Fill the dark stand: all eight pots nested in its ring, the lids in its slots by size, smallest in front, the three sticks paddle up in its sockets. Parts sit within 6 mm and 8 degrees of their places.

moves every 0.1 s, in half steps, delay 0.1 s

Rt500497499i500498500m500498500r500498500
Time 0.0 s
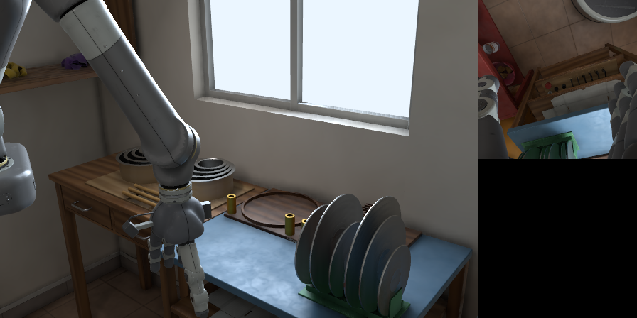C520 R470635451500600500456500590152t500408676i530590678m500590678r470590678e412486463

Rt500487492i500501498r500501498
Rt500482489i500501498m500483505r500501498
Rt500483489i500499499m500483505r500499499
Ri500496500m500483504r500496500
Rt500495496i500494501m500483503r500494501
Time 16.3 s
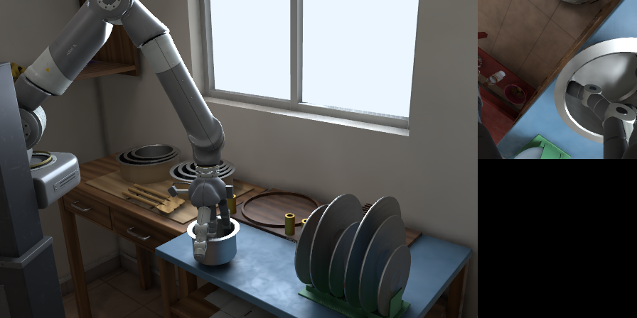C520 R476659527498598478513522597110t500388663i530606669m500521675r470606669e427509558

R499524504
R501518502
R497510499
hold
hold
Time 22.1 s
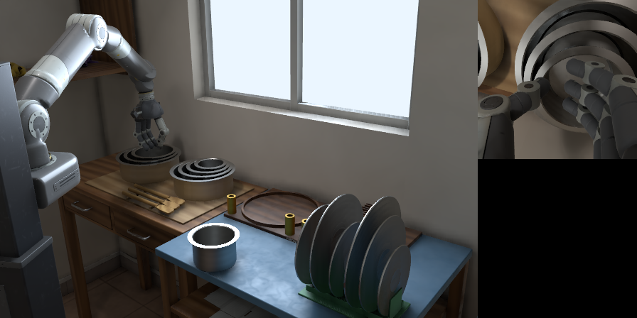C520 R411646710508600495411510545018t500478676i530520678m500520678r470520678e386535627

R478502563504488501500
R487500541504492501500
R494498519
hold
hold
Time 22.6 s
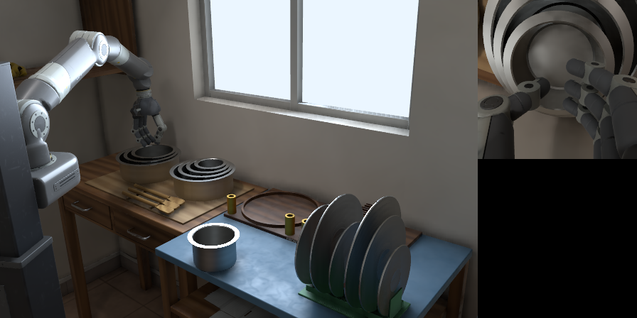C520 R408646720508600497409509540018t500478676i530520678m500520678r470520678e384544631

hold
Rt500482500i500485494m500485494r500485494
Rt500482500
Rt500482500i500486494m500486494r500486494
Rt500484500i500486493m500486493r500486493
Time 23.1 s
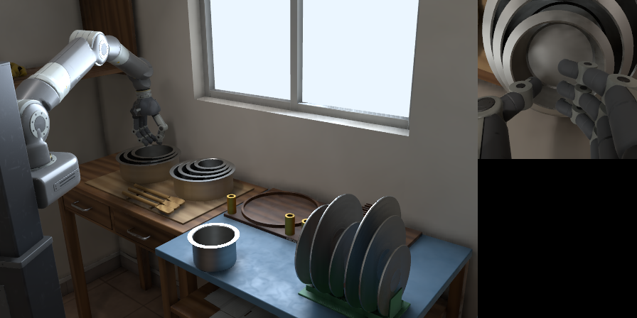C520 R408646720508600497409508540020t500462676i530506672m500506672r470506672e384543631

Ri500487493m500487493r500487493
Ri500487492m500490494r500487492
Ri500491493m500494495r500491493
Ri500494494m500497496r500494494
Ri500496495m500498497r500496495
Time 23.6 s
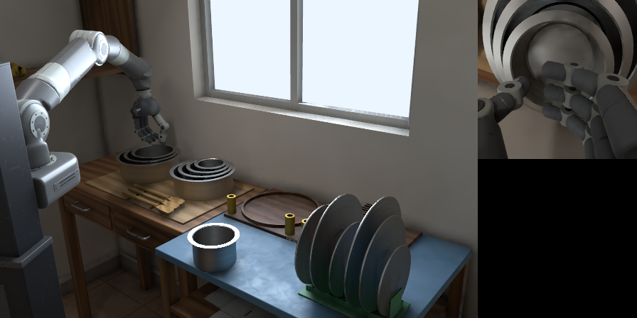C520 R408646720508600497409508540017t500452676i530489662m500492663r470489661e384543631

Ri500497495r500497495
Ri500497495r500497495
Ri500498495r500497495
R500502500i500498495r500498495
R502514499
R501530497497498499500i500499498r500499498
R501552497
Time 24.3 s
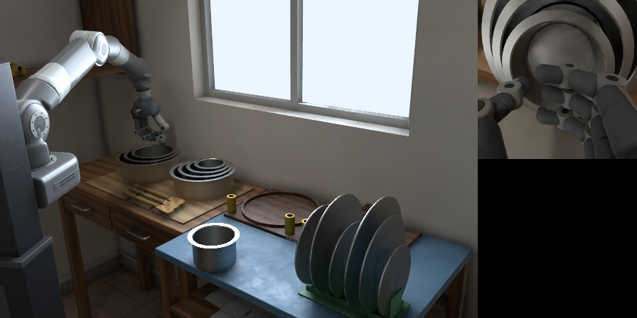C520 R408648720508600497409509540016t500451676i530484652m500491662r470484652e384545632

R499568498
R500574500
R500572500
R500558500
R500538500
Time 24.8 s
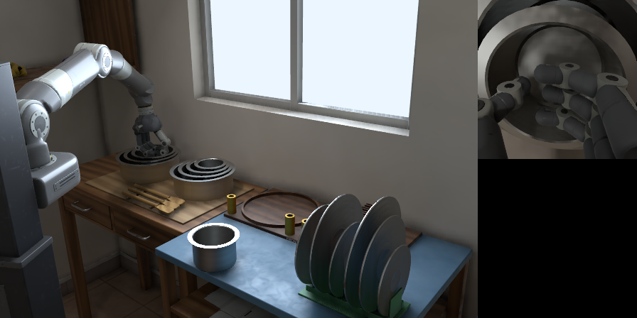C520 R408666720508600496408509539016t500451676i530484652m500491662r470484652e385556635

R500518500
hold
hold
hold
hold
Rt500488500i500506507r500506507
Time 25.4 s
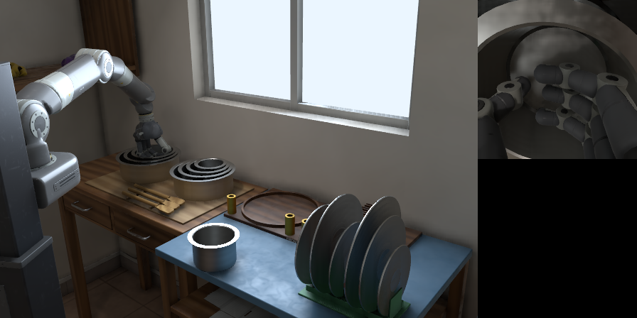C520 R408670720508600496408509539016t500451676i530484652m500491662r470484652e385558635

Rt500481499i500511509r500511509
Ri500511509r500511509
Rt500487499i500512508r500512508
Rt500490500i500513508r500513508
Rt500490500i500513508r500513508
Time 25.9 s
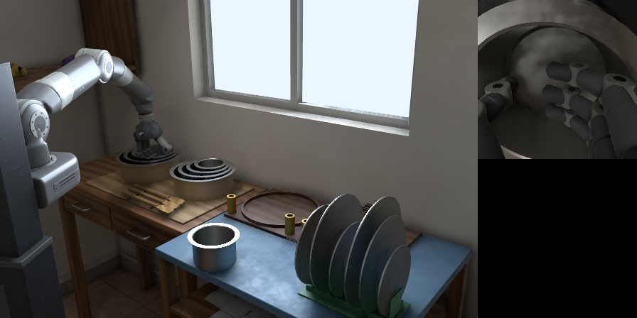C520 R408670720509600496408509539034t500433676i530500665m500491662r470497664e385558635

Rt500489499i500513507r500513507
Rt500485498i500514507r500514507
Rt500481496i500514506r500514507
Rt500477494i500514506r500514507
Rt500476493i500515506r500514506
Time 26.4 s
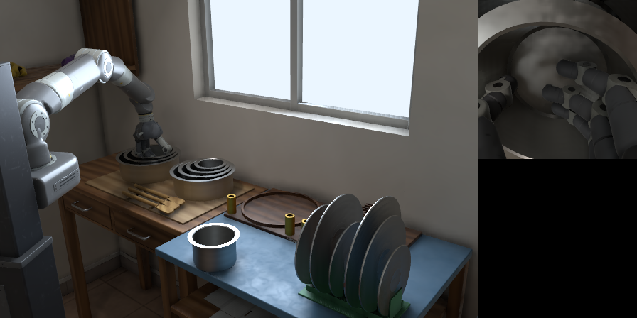C520 R408670720509599496408510539035t500433677i530508673m500491662r470505672e385558635

Ri500515505r500515506
R500496500
R500484500
R502466499
R502436499
R501410497
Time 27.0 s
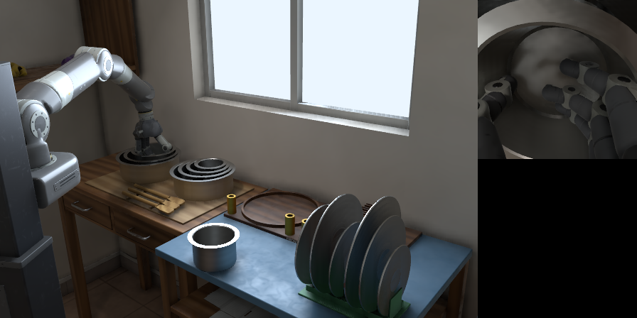C520 R408665720509600496408509539035t500433677i530512676m500491662r470509675e385553634

R504396492
R509400482
R516428469498506501500
R526460453498512501500
R537486430498518501500
